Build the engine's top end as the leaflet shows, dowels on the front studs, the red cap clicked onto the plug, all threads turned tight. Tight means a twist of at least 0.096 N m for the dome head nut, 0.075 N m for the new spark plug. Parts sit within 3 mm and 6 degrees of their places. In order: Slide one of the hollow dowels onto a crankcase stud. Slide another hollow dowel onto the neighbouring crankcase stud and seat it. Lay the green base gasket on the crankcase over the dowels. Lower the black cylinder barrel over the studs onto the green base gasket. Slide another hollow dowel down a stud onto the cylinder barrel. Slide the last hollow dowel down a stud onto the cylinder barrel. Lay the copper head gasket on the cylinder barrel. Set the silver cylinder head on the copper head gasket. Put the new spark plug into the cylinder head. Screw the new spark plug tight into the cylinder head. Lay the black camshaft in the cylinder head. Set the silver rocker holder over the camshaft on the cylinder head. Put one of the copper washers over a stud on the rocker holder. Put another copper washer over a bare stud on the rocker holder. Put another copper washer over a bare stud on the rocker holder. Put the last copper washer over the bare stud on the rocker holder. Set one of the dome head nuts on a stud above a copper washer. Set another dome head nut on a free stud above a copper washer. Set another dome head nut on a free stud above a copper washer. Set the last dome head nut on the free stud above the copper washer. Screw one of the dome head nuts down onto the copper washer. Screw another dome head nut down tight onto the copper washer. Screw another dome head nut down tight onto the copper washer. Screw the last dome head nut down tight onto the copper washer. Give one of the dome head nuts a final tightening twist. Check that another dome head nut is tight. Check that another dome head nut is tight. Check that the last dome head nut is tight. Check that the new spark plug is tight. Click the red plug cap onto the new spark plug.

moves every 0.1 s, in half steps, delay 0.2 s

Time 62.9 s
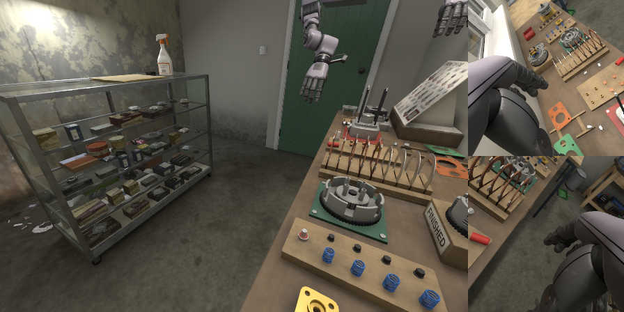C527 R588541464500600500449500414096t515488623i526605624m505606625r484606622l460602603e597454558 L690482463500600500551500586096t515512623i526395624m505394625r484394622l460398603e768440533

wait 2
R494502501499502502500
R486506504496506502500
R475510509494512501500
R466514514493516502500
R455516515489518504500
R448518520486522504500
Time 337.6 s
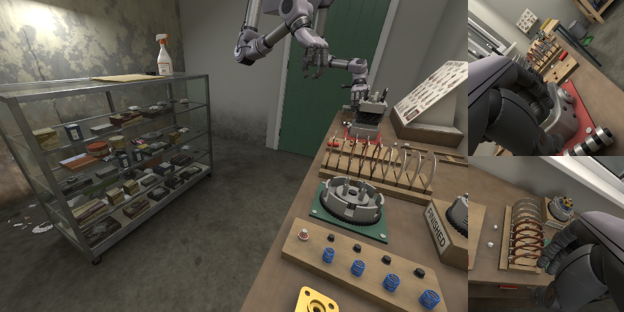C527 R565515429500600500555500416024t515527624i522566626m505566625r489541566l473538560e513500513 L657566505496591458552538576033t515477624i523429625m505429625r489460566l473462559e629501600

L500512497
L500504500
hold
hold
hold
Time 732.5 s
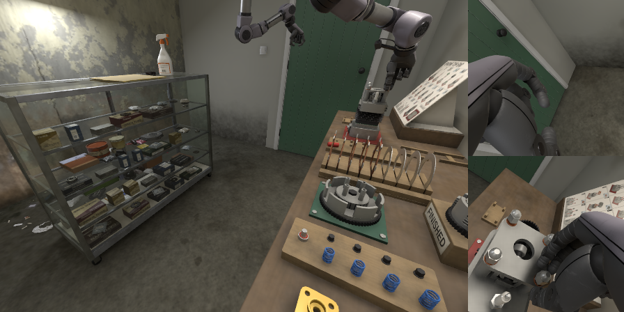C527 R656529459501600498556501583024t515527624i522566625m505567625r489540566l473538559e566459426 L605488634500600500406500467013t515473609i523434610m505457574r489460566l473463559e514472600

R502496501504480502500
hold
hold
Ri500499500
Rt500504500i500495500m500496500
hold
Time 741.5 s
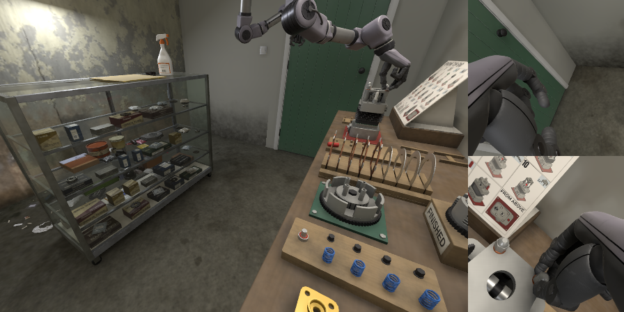C527 R657529459499600501589501454006t514535624i521557626m505554624r488542556l472540551e554472452 L605488634500600500406500467013t515473609i523434610m505457574r489460566l473463559e514472599

R502500501497612501500
R502500501497614501500
R502500501499608502500
R502500501499592502500t506521492m500493497r500501500
R502500501499566502500
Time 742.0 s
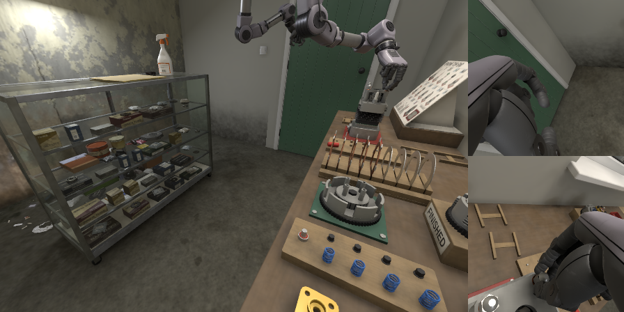C527 R657529459500600500495500400006t513535624i521556626m505555624r488542556l472540551e577473474 L605488634500600500406500467013t515473609i523434610m505457574r489460566l473463559e514472599

R502498501499534502500
hold
hold
Rt505518493i499488495m500494497
R502500501t502508498i500495498m500498499
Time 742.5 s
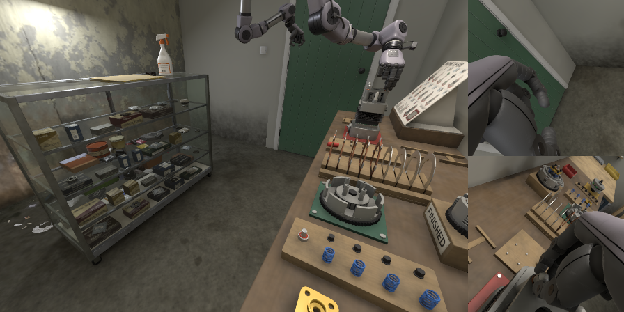C527 R657529459500600499465499406006t514535624i521557626m505554625r488543556l472540551e585470476 L605488634500600500406500467013t515473609i523434610m505457574r489460566l473463559e514472599

R502500501502498501500t500499500i500500499m500501500
R502500501502494501500i500501500
R502500501500486500500t500499500
R502500501500474500500m500501500
R502500501500452500500t500498500i500501500m500502500
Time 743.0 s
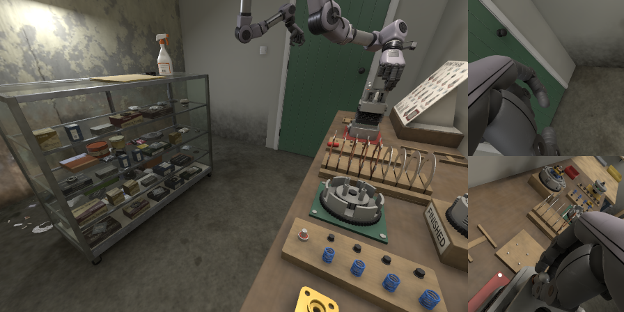C527 R657529459500600500468500405010t514533624i521559626m505556625r488543556l472540551e585470476 L605488634500600500406500467013t515473609i523434610m505457574r489460566l473463559e514472600

R502500501500432500500t500494500i501506500m500508500r500499502l500499502
R499502502500412500500t501493500i501510499m500511499r500499505l500499504
R499502502502396501500t501496500i501507499m500510499r500499505l501498505
R498500499502388501500t501499500i500503499m500504500r500499505l500499505
R498500499501386498500m500499501r500499505l500499504
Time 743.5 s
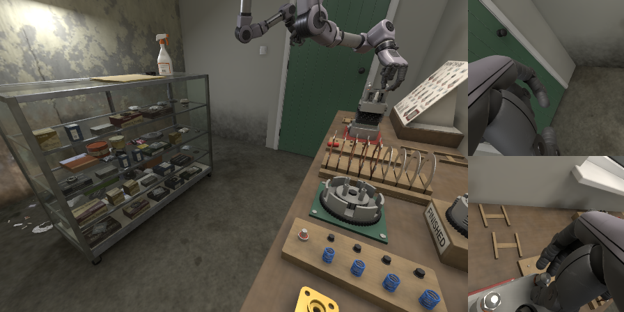C527 R657529460499600500527500404024t514527624i522566625m505566624r488542559l473539554e572474473 L605488634500600500406500467013t515473609i523434610m505457574r489460566l473463559e514472600

R498500499501386498500i500499500m500498501r500499504
R497500501503388499500r500499503
R498500499503388499500l500500501
R498500499503388499500
R498498499504390502500
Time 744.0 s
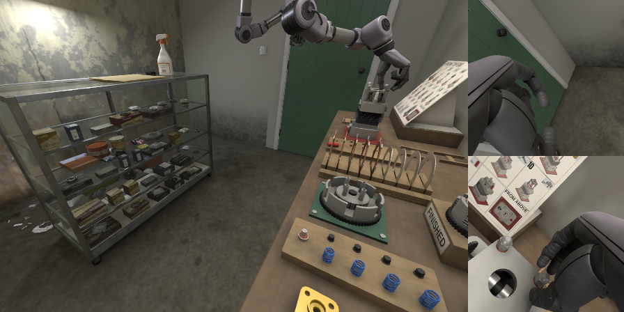C527 R657529460499600499598501478025t515527624i522567625m505567625r489540565l473538559e554472453 L605488634500600500406500467013t515473609i523434610m505457574r489460566l473463559e514472600

R499498497504390502500
R499500497504394502500
R499500497504392502500
R503496499504404502500
R502496501504418502500
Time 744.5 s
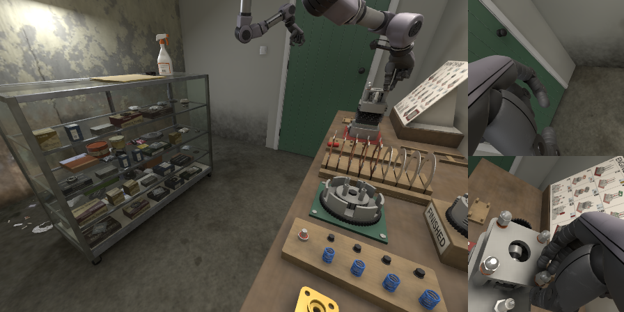C527 R656529459500600498570501572025t515527624i522566625m505566625r489540566l473538559e562461428 L605488634500600500406500467013t515473609i523434610m505457574r489460566l473463559e514472600

R499498502504446502500
hold
hold
hold
Rm500499500
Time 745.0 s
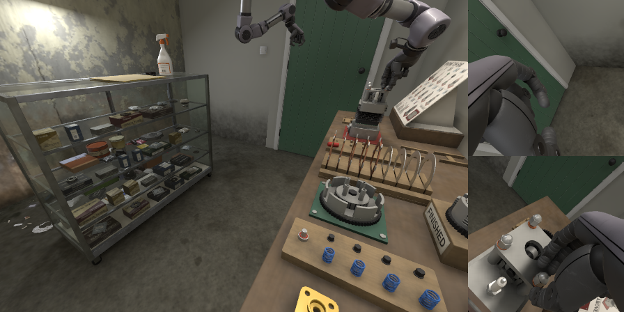C527 R656529459500600500526500596025t515527624i522566625m505566625r489540566l473538559e576458426 L605488634500600500406500467013t515473609i523434610m505457574r489460566l473463559e514472599

Rt500504500i500497500m500495500
Ri500496500
Rt500504500m500495500
Rt500504500i500496500m500495500
Rt500504500i500496500m500495500
Rt500504500i500496500m500495500
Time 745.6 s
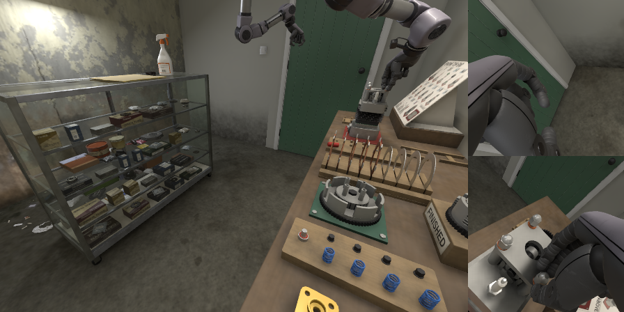C527 R656529459500600500527500596015t515531624i522562625m505560625r489540566l473538559e576458426 L605488634500600500406500467013t515473609i523434610m505457574r489460566l473463559e514472600

Rt500499500i500496500m500495500
Ri500496500m500499500
Rt500503499i500499500m500498499
Rt501513497i500497499m500495498r500500499l500500499
Rt502518495i500494497m500492496r500500497l500500497
Rt502516495i499493497
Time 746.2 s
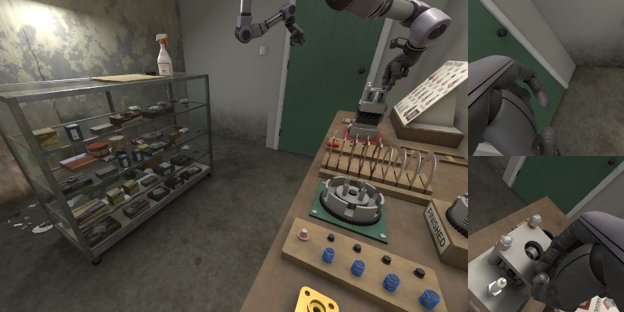C527 R657529460500600500527500596010t515532624i521558625m505556626r489540566l473538559e576458426 L605488634500600500406500467013t515473609i523434610m505457574r489460566l473463559e514472600

R500500500500508500500i499492497m500492496r500500497
R500500500500518500500r500500497l500500498
R500500500500538500500l500500498
R499500502497562501500t502515495i499491497m500492496r500500497l500500498
R499502502498584499500r500501497l500501498
